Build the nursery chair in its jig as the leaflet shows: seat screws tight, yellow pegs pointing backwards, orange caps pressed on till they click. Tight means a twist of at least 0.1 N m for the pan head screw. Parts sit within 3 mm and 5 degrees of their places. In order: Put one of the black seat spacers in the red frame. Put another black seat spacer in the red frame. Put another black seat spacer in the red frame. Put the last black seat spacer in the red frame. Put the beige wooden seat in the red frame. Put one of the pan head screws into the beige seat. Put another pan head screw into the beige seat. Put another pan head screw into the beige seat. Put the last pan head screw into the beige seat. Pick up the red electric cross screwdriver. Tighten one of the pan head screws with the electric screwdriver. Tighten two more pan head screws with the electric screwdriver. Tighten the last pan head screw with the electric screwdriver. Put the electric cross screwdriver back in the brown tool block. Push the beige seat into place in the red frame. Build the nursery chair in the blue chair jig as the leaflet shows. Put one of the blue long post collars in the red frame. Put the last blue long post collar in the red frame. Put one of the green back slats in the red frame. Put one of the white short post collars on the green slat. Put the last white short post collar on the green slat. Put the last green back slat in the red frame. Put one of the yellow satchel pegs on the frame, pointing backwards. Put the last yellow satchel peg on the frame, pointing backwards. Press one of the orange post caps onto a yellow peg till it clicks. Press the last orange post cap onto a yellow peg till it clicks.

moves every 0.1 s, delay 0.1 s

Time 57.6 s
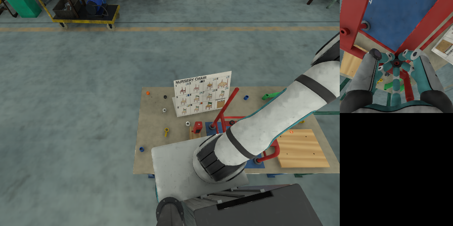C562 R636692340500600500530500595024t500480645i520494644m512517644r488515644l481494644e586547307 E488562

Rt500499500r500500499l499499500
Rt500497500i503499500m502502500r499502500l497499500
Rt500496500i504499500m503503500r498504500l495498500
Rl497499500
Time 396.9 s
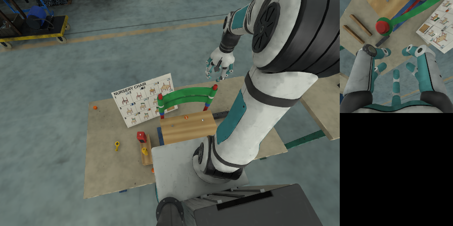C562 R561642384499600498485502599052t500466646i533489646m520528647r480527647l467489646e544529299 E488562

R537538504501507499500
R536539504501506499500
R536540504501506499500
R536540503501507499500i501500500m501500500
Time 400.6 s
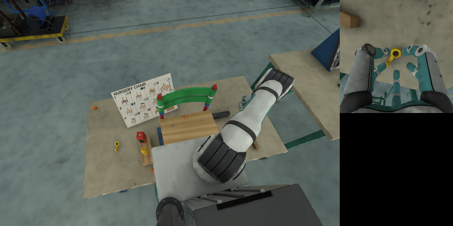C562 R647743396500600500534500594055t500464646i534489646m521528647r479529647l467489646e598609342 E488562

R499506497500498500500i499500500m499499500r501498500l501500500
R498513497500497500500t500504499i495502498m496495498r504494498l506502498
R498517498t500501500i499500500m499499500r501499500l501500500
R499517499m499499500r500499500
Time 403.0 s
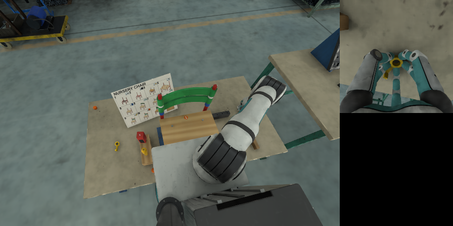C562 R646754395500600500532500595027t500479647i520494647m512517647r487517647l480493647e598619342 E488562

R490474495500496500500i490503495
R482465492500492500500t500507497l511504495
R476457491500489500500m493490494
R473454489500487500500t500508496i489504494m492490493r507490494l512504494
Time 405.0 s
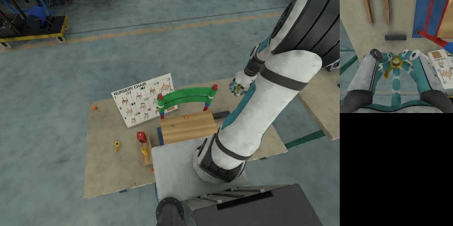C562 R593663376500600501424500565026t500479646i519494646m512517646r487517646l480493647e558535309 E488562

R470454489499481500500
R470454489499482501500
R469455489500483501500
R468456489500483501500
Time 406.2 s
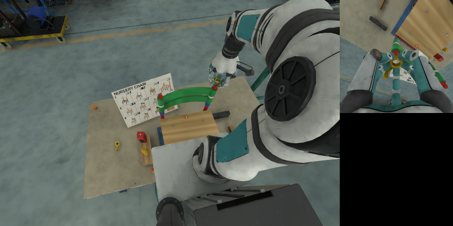C562 R555629364501600500401501510026t500479646i519494646m512517646r488517646l480493646e539526271 E488562

R501500500500500501500
R501499499
hold
hold
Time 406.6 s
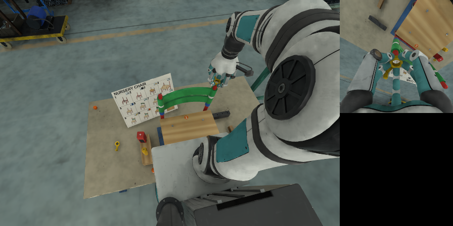C562 R555629364500600500401500510026t500479646i519494646m512517646r488517646l480493646e539526272 E488562

hold
R501500500
R502501501
hold
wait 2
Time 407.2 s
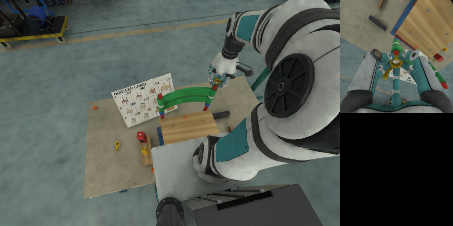C562 R555630364500600500401500510026t500479646i519494646m512517646r488517646l480493646e539526272 E488562

R500503499
R501507500
R501508500
R501507500
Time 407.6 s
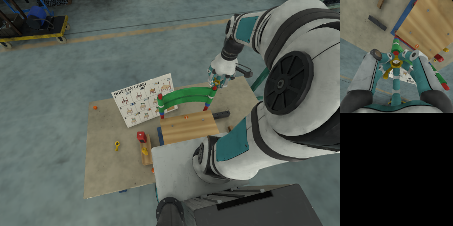C562 R555632364500600500401500510026t500479646i519494646m512517646r488517646l480493646e539526273 E488562

R500507500
R500507500
R501508500
R501509500
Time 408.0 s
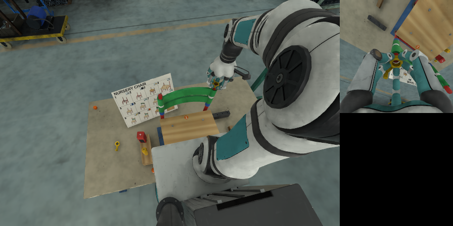C562 R555635364500600500401500510026t500479646i520494646m512517646r488517646l480493646e540526274 E488562

R500510500
R500509500
R500508500
R500506500
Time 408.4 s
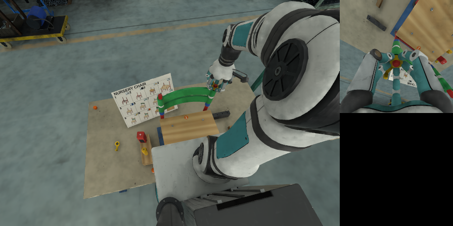C562 R555639364500600500401500510026t500479646i520493646m512516646r488517646l480493646e540526277 E488562

R500503500i490504495r507489494l512506493
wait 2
Rt500504498i495502498m496495497r503495497l506503497
Rt500501500i499500500m500499500r501500500l501500500
Rt500499500i501500500m500501500r500501500l499500500
Rm500501500r500501500
Rt500499500i501500500m500501500r499501500l499500500
Rm501501500
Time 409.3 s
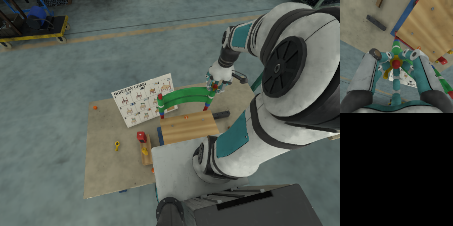C562 R555640364500600500401500510029t500477647i521493647m513518647r487518647l479492647e540526278 E488562

Rt500495500i505499500m503504500r497504500l495499500
Rt500491500i509497500m505507500r495507500l491498500
hold
Rt500496500i505499500r497504500l495499500
Ri501500500
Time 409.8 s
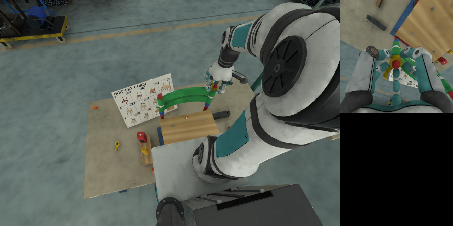C562 R555640364500600500401500510043t500469647i528491647m517523647r483523647l472491647e540526278 E488562

hold
R501495500
R501487499
R501479499
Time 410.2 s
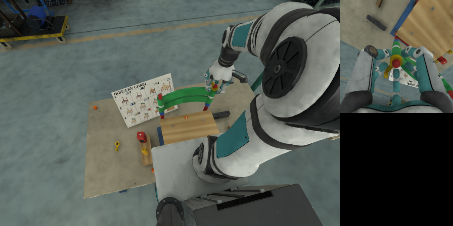C562 R555639364500600500401500510046t500468647i529491647m518525647r482525647l470490647e540526277 E488562

R501473498
R497474498
R491478499
R480482499
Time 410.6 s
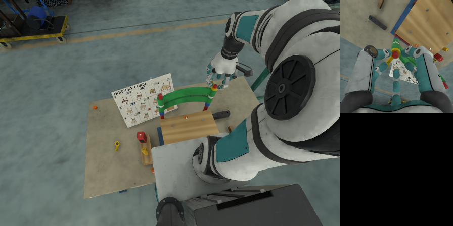C562 R554628364500600500401500511046t500468647i529491647m518525647r482525647l470490647e539526272 E488562

R466482499
R456483499i501500500m500501500r499501500
R450488498
R448495498
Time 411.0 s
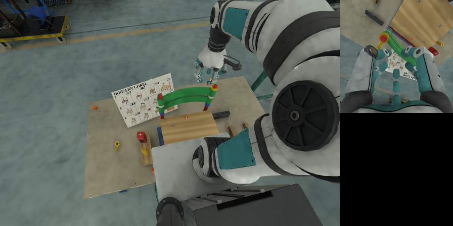C562 R538621363501600500401501510047t500468647i530491647m518525647r482525647l470490647e540527267 E488562

R447499498
R447502499t500499500i501499500m501501500l499500500
R447505499
R447509498
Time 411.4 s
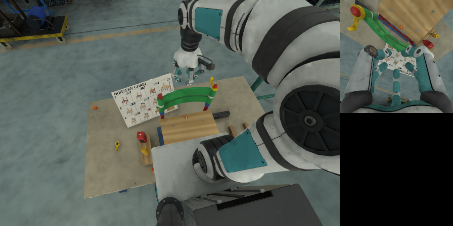C562 R515621363501600500401501510048t500468647i530490647m519526647r481526647l470490647e542527269 E488562

R448511498
R449514498
R450517497500499501500
R452521496500498501500
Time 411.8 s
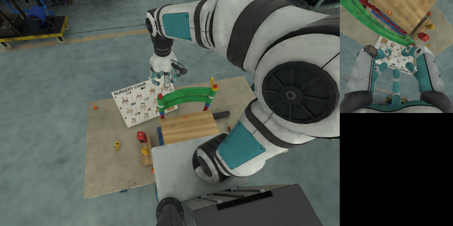C562 R492626362501600500401501510049t500468647i531490647m519526647r481526647l469490647e539526278 E488562

R455526495500496501500
R459532493500495502500t500499500i501500500m500501500r499501500l499499500
R463536490500494502500
R466539489500493501500
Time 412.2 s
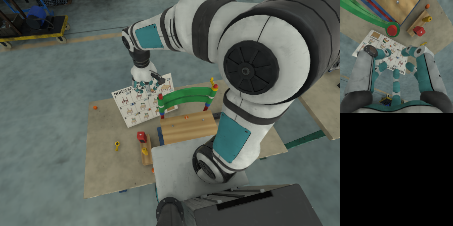C562 R473638359501600500400501504050t500467647i531490647m519527647r481526647l469490647e531527288 E488562

R468541488500493501500
R469542487500493501500t500499500i501500500m501500500r500501500l499500500
R471543487500492501500
R472543487500492501500
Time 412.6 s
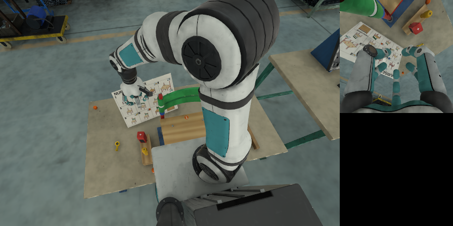C562 R458656354501600500400501493051t500466647i532490647m520527647r480527647l468489647e519531297 E488562

R473544486500492501500
R473544485500492501500t500499500m500501500r499501500l499500500
R474544486501492501500
R475544486501492501500
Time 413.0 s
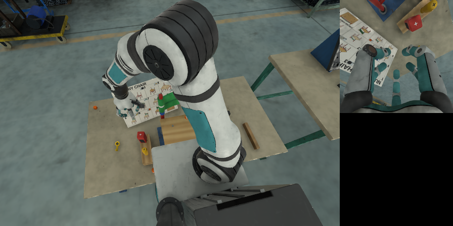C562 R446675348501600500402501481053t500465647i533490647m520528647r480528647l467489647e505539304 E488562

R475544485500492501500
R476545485500493501500i501499500m501501500
R476545485500493501500
R475544485500493501500
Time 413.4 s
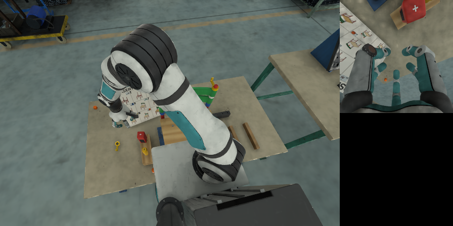C562 R435695342501600500404501471054t500465647i533489647m520528647r480529647l467489647e490550308 E488562

R475544485500494501500
R476544486500496501500t500499500i501500500l499499500
R476544485500497501500
R475544485
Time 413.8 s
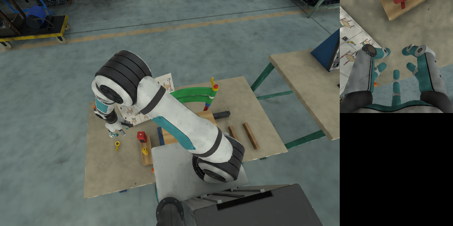C562 R423714336501600500407501463055t500465647i534489647m521529647r480529647l467489647e476565310 E488562

R476544486
R477542486
R478540487
R481534489
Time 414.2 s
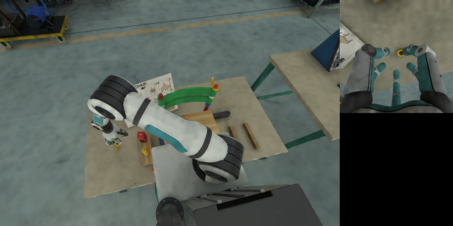C562 R413734330501600500407501462055t500464647i534489647m521529647r480529647l466489647e465583309 E488562

R487525492
R494514495
R499505498
hold
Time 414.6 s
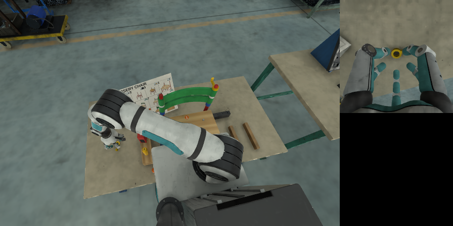C562 R407744327500600500407500462055t500464647i534489647m521529647r480529647l466489647e460595307 E488562

hold
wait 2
R501498499
hold
hold
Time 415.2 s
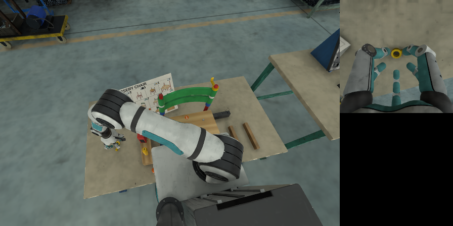C562 R407743327500600500407500462055t500464647i534489647m521529647r480529647l466489647e460595307 E488562

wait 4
R502505499500501500500t500502499i498501499m498497498r501498499l503501499
R502512500501503500500t500505499i493502498m495493498r504494498l507503498
R502517500t500503500i497501500m499498500r501498500l502501500
R501517499t500502499i497501499m498497499r502497499l503501499
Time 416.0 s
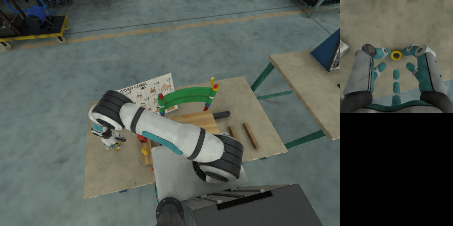C562 R408746327500600500407500464051t500466646i532490646m519526646r481527646l468489646e460598307 E488562

R502515499t500499501i501500501m502502501r499502501l498499501
R501511500
R501507500
R501504499l499500500
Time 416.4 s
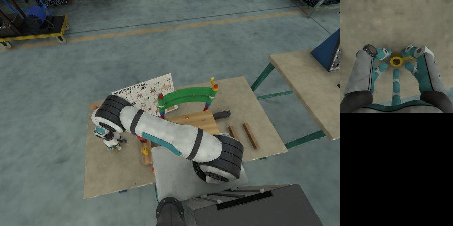C562 R408753327500600501406500465049t500467647i531490646m519526646r481526646l469490646e459604308 E488562

hold
hold
Rt500502500i499500500m499499500r501499500l501501500
Rt500506500i495501500m497496500r503496500l504501500
hold
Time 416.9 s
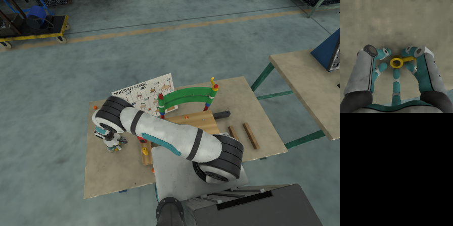C562 R408754327500600501406500465050t500467647i531490647m519526646r481527646l469490646e458605308 E488562

Rt500506500i495502500m497496500r503496500l504501500
Rt500506500i495502500m497496500r503496500l504501500
R501498500t500506500i495502500m497496500r503496500l504502500
Rt500506500i495502500m497496500r503496500l504502500
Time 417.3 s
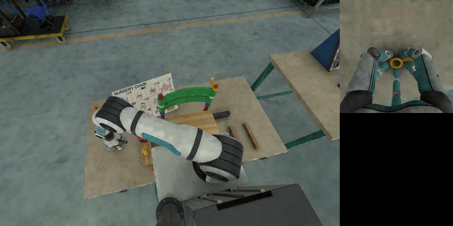C562 R408754327500600501406500465037t500474647i525492647m516522647r484522647l473491646e458605308 E488562

Rt500506500i495502500m497496500r503496500l505502500
R501498499t500506500i495502500m497496500r503496500l505501500
Rt500500499i497501500m500500499r500499500l505501500
Ri500500499m500500499l505501500
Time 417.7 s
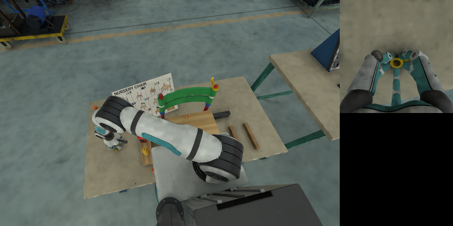C562 R408754327500600501406500465028t500480648i521493647m514519647r487519647l478493647e459604308 E488562

R501498500t500504498i497501498m498497498r502497498l501500499
R502491500500501500500t500509497i492502496m495493497r505493496l505502497
R503483500500503500500t500511496i487504494m492489494r508489494l509503494
R508472501500508500500m492489495l510503495
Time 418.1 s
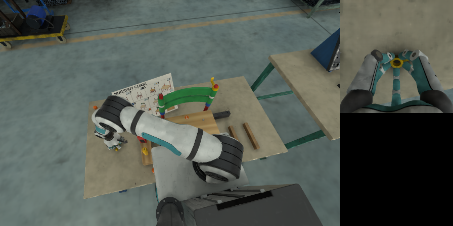C562 R408753327500600501406500465028t500480647i520494647m513519647r487519647l480493647e459603307 E488562

R513463502500513500500t500510496r508489494
R515458503500516500500
R516457503500518500500t500511495i487504493m492488493r509488493l511504494
R516459503499519500500
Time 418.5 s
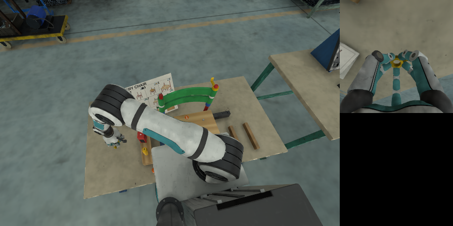C562 R412738328500600501402500482026t500481647i519494647m513518647r487518647l480494646e462588308 E488562

R515461502499518500500i487504494
R514463502500518499500
R514465503500518499500
R514466503500519499500
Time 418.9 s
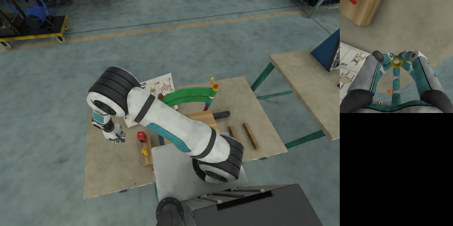C562 R418721329500600500400500509026t500481647i519494647m513518647r487518647l480494646e469573307 E488562

R514467502500519500500
R513468502500518500500
R513469502500518500500
R513469502500518500500
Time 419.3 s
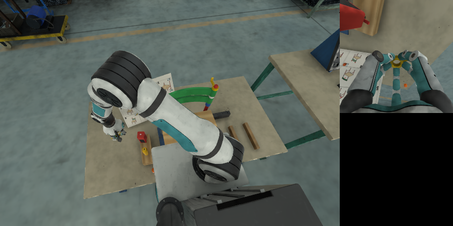C562 R424707331500600500407500537026t500481647i519494647m513518647r487518647l480494646e477561306 E488562

R513469502500518500500
R513470502500519499500
R514471502500519499500
R514471502500518500500
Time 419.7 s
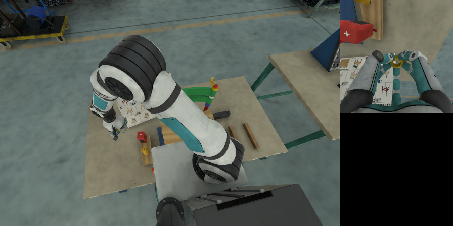C562 R429694332500600501421500561026t500481647i519494647m513518647r487518647l480494646e485551304 E488562

R514471503500518500500
R514472503500518500500
R513472502500519500500
R514472502500519500500
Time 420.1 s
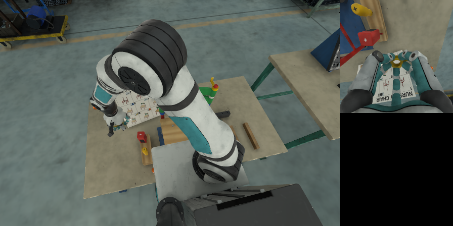C562 R435682333500600501441499581026t500481647i519494647m513518647r487518647l480494646e495543301 E488562

R514472502500518500500
R515472502499518500500
R514472503500519500500i487504493m493487493r509489494l511503495
R515472503500519499500
